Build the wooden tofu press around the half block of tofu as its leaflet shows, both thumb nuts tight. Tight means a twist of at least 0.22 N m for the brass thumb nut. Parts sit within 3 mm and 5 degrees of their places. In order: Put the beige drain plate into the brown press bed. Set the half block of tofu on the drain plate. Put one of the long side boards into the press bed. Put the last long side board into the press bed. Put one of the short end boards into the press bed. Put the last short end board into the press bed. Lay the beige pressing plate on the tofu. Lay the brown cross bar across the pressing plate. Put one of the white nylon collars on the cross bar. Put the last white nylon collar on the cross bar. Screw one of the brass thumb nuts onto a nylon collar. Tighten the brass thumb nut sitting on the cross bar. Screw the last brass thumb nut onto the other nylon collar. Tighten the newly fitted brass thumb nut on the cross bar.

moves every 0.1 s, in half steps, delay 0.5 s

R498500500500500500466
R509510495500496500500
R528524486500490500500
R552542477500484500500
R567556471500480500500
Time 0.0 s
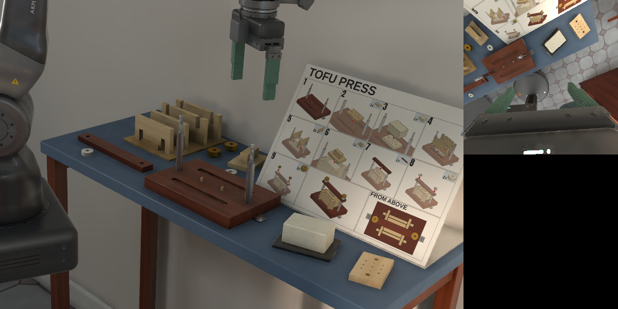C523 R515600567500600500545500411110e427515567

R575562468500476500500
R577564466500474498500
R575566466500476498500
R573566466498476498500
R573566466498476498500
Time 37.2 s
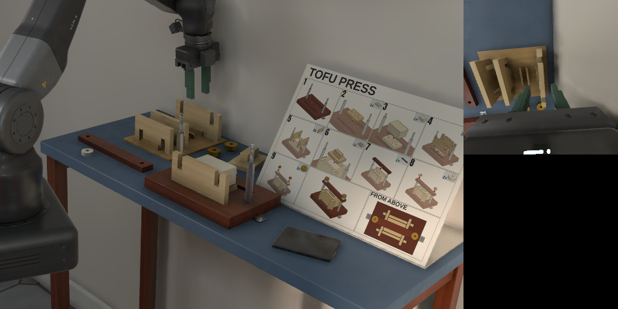C523 R488649695506600505568492573042e436541629

hold
hold
hold
hold
R501496496
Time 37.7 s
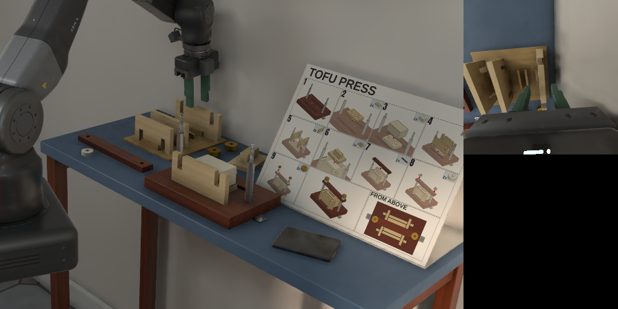C523 R488654695506600506568491573042e437543631

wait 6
R498510498
R496520499
R498520500
R498514500
R498508498
hold
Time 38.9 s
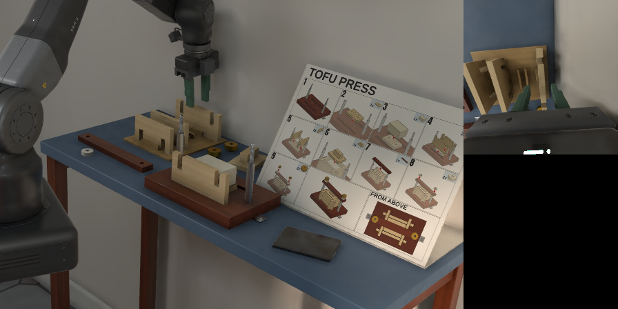C523 R489654695506600506568491573042e437543631

hold
R500498498502500500460
R500498498502500500460
R499496496500500500460
hold
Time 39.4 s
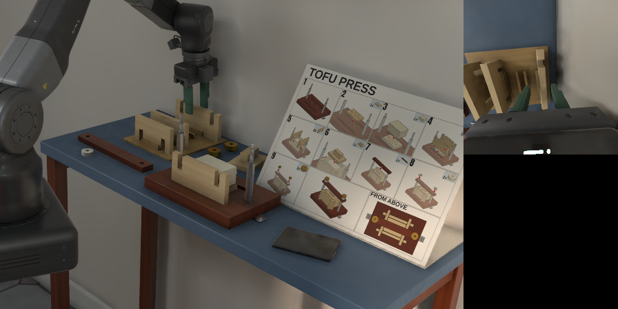C523 R488658695506600506568491573042e437545633

R498498498500500500463
hold
hold
hold
hold
hold
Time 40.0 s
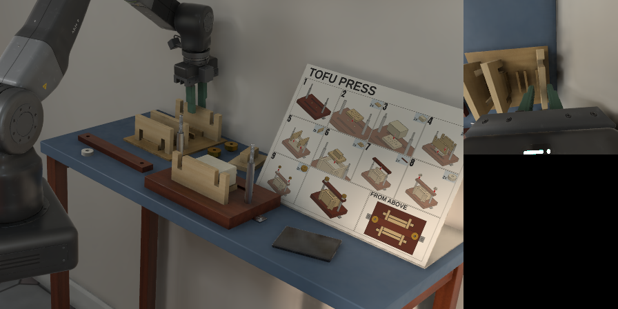C523 R488658695506600506568491573015e437545633

hold
R499476496
R499452492
R501432476500500500500
R508428459
R515438435498500502500
R520454416497500504500
R523470404497500504500
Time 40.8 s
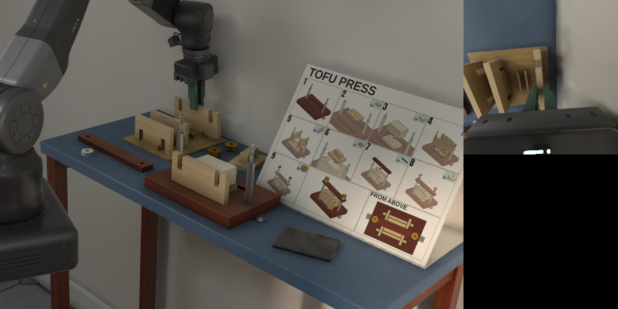C523 R488655695506600506568491573011e437544632

R524482402496500501500
R522490402496500501500
R522494400
R524496400498500502500
R524498400495500503500
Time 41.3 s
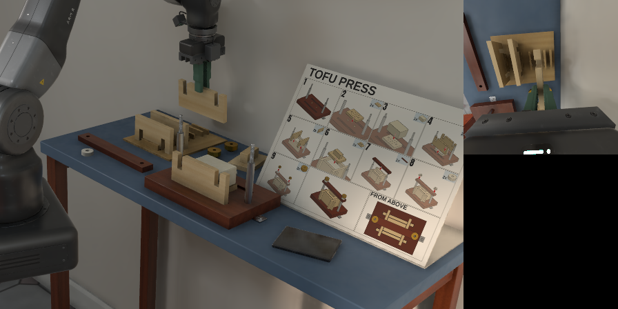C523 R492639679504600506568493573011e435534619

R522500402495500503500
R522502402
R522506400496500501500
R524508402
R520516410496500501500
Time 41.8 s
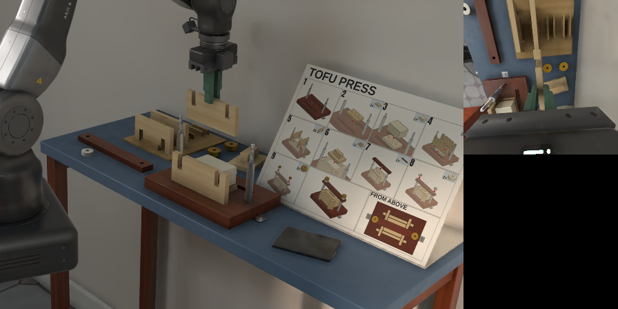C523 R498638652502600503568496573011e437526605

R517522420498500502500
R512526445498500502500
R506526469
R502524488
R499520496
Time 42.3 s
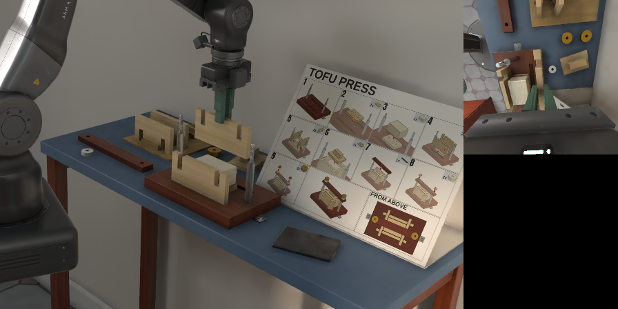C523 R505640625500600500568500573011e439523594

R498512500
R498504500
hold
hold
hold
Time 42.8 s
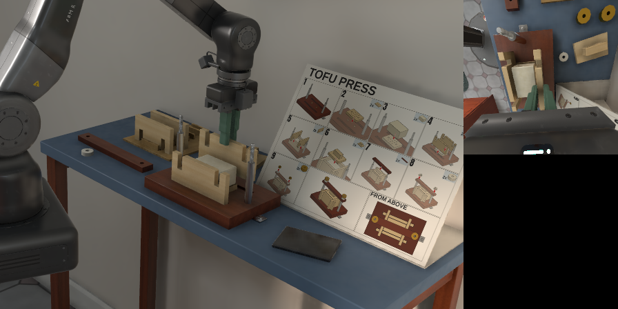C523 R507647614499600499568502573011e445524591

hold
R496500499
hold
hold
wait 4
R498514500
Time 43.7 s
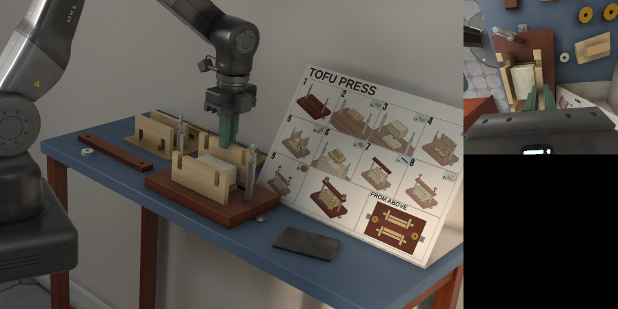C523 R507649615499600499568502573011e445525592

R498528498
R500528498
R498518498
R498510500
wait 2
R498500500500500500513
hold
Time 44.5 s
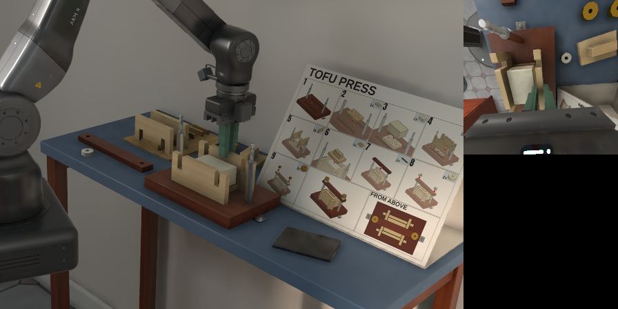C523 R507654614499600499568502573011e448527594

hold
hold
hold
hold
hold
hold
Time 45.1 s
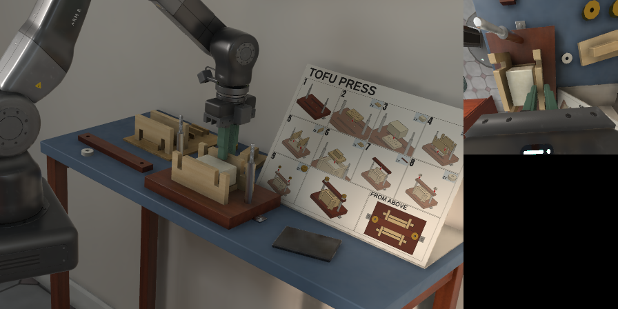C523 R507655615499600499568502573024e449528595

R496472501
R491446509500500500506
R472438530
R454444554
R442464571
R433484580502500500500
R430496583
R430498583
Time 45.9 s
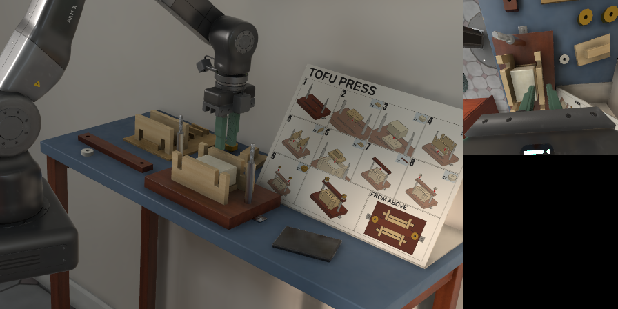C523 R505647616499600499568502573024e445525593

R430500583
R430504581502500498500
R430508581
R433514580
R439526576
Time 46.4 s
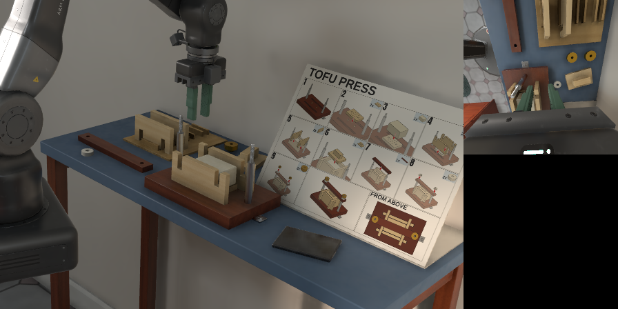C523 R489641638499600499568501573030e433522596

R447538565
R464540541
R483538518
R495530503
R498522500
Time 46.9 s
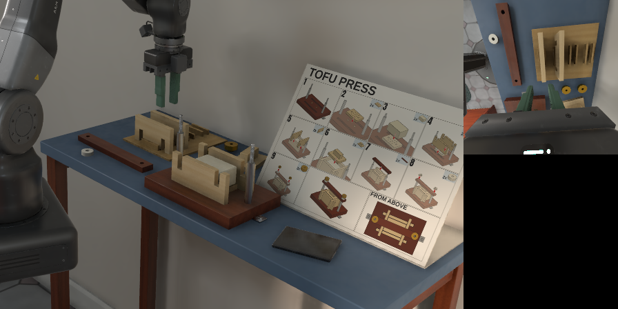C523 R470643661500600499568500573030e425523606

R498512498
R500504498
R500500498
hold
hold
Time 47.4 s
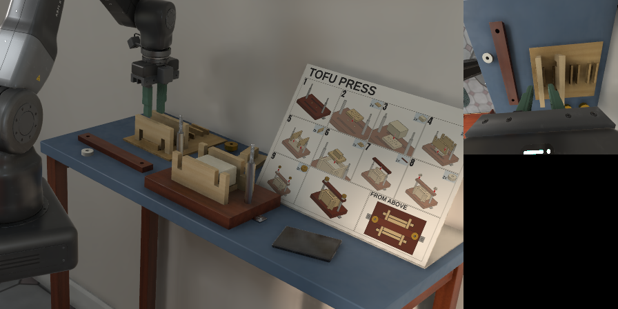C523 R463653669500600500568500573030e424529616

hold
R501498496
hold
R501498496
hold
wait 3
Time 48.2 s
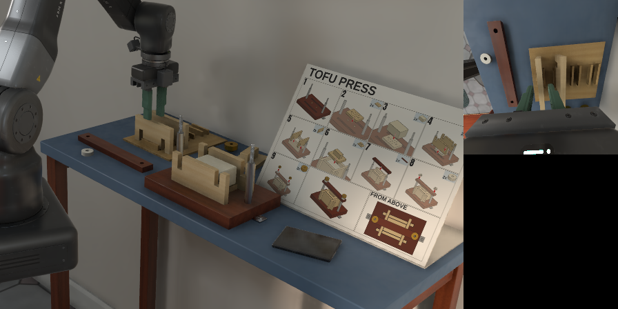C523 R463655669500600500568500573030e425529617

hold
R501510496
R501520496
R498520498
R498516498
hold
R501502496
R501498496500500500470
R498498498
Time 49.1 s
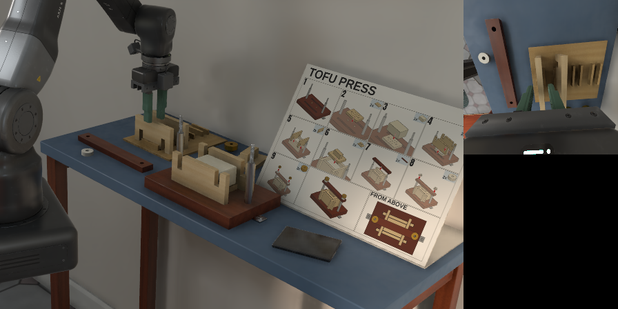C523 R464657669500600500568500573030e426530619

hold
hold
hold
hold
hold
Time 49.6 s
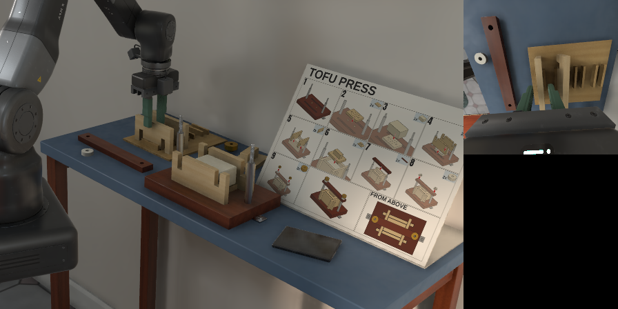C523 R464660669500600500568500573030e426531620

hold
R500474498
R501446496
R501422494500502500500
R501406492500506500500
R506398485500512500500
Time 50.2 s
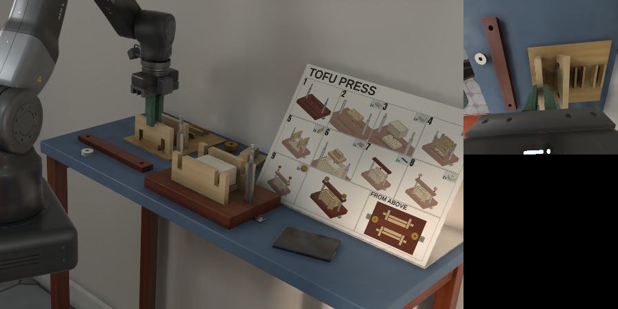C523 R463659669500600500568500573011e426531620

R511398477500518500500
R517408468500526500500
R520420460500532500500
R520438456500536500500
R522454457500536500500
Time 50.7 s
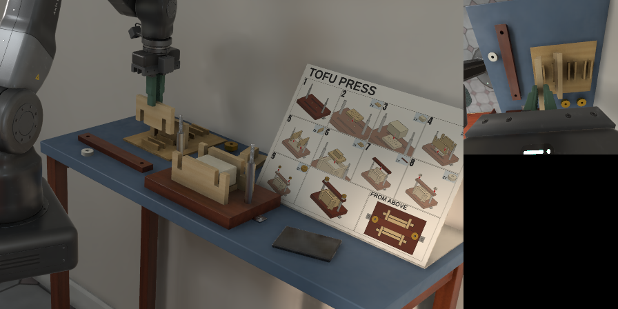C523 R464644668500600500569500572011e423525611

R522468457500536500500
R522476457500536500500
R520482458498536500500
R520486458498536500500
R522492457500536500500
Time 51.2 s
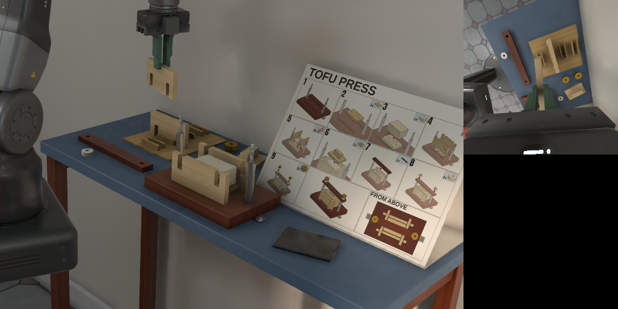C523 R468620659500600500586500551011e418518594

R522496457500534498500
R520498456500534498500
R520498456500536500500
R522498457500536500500
R522500459498536500500
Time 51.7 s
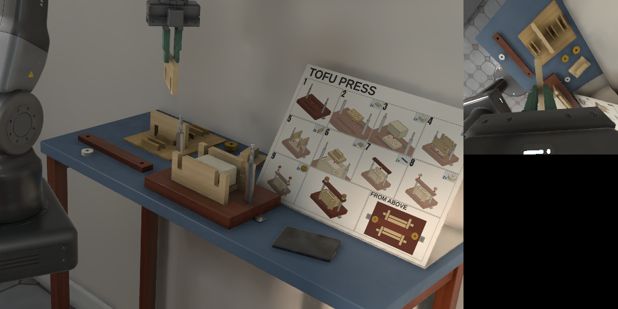C523 R474614648500600500598500519011e418516587

R520500458498536500500
R520502458500536500500
R520506456500536498500
R522512457500536498500
R522520459500536500500
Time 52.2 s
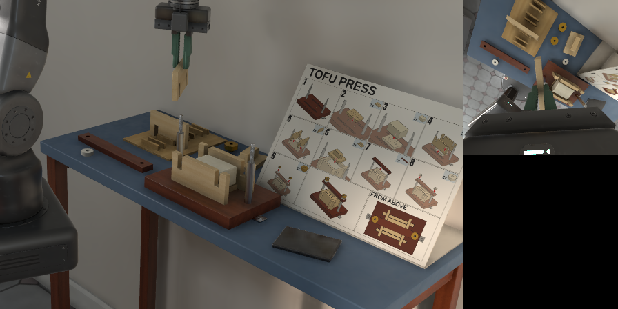C523 R480614636500600500599500485011e417515581

R520534458498534500500
R517556464498528500500
R514572474500522500500
R506566485500512498500
R501548494500504498500
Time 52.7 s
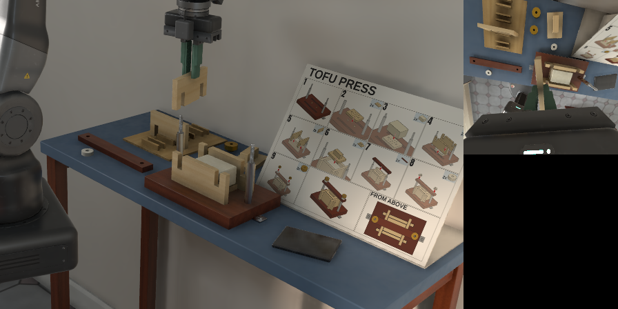C523 R486615625501600500587499451011e418514578

R498530500
R498520500
R498512498
R498506498
hold
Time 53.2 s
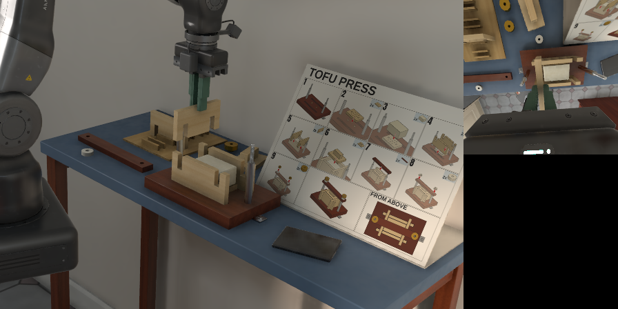C523 R491631616501600499573499432011e425516582

hold
hold
hold
hold
R500500502
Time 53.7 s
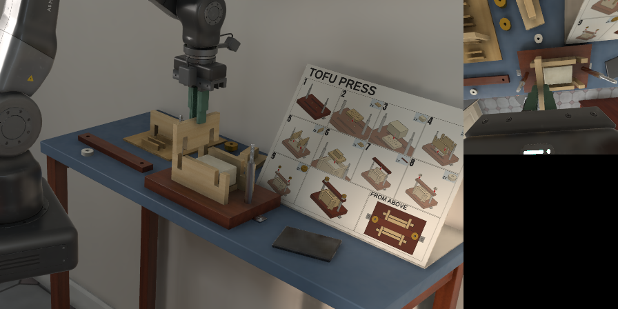C523 R491636616501600499573499432011e428517584

hold
hold
R498498498
hold
hold
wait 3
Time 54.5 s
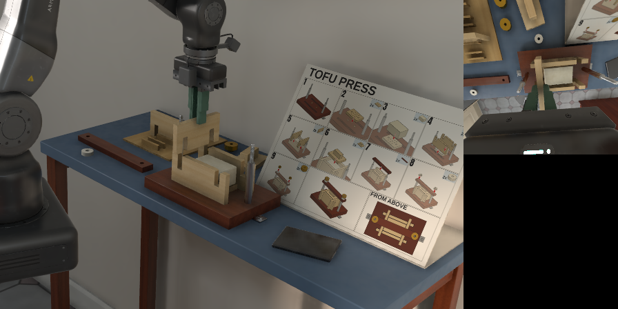C523 R491637617501600499573499432011e428517585

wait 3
R498524500
R498546500
R498546500
R498534498
R498528498
R500524498
R500524500
R498524500
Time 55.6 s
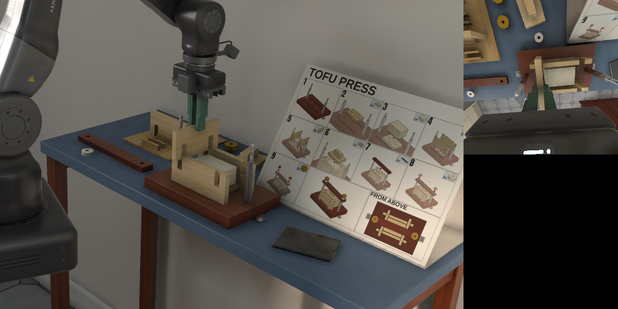C523 R490642617501600499573499432011e431519587

R498522498
R498520498
R498512498
hold
hold
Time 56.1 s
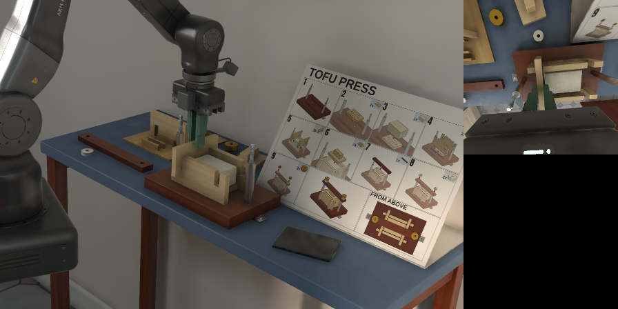C523 R491650617501600499573499432011e436521591

R498500500500500500513
hold
hold
hold
hold
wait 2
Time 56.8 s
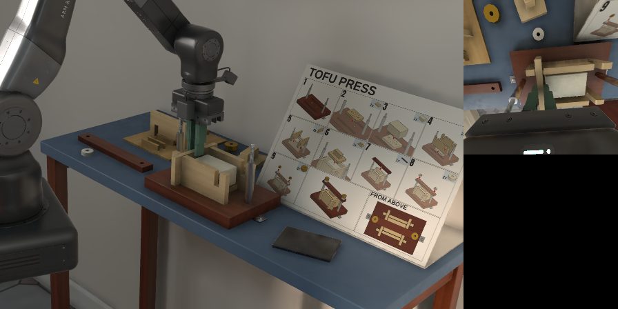C523 R490654617501600499573499432011e438523594

hold
R498474498
R498444500
R498420500
R498406502500498500506
R494404515500488500500
R488414531500476500500
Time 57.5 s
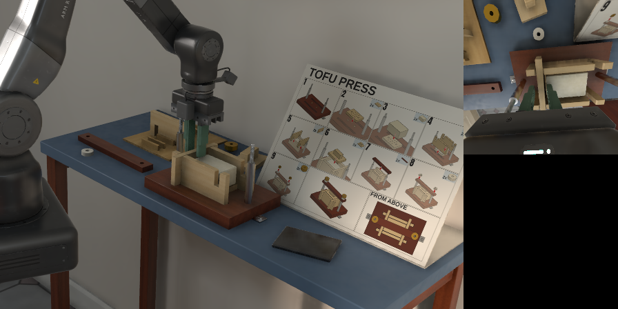C523 R490654617501600499573499432024e438523594

R486438541500468502500
R486462546500466502500
R485480548500464500500
R483490548500464500500
R483494548500464500500
